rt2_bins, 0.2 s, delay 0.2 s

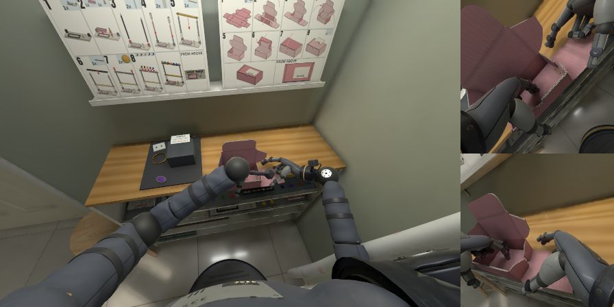R 478 -233 857, 0 85 -53, 100 0 0, 96, tips 16 -12 123, 24 106 124, 6 106 125, -10 40 66, -22 40 59. L 446 -94 846, -15 8 -98, -96 23 17, 81, tips 15 2 124, 24 -92 126, 6 -97 125, -10 -40 66, -22 -39 60. Base. Head -9 49. Camera 125 -12 1421, 65 -10 -75, -15 -99 0

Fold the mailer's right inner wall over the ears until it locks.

0 128 128 128 128 128 128 0 128 128 128 128 128 128 128 128 128 128 128 128 128 128 128 128 128 128 128 128 128 35 128 128 128 128 127 128 128 128 128 128 128 128 128 128 128 128 128 128 128 128
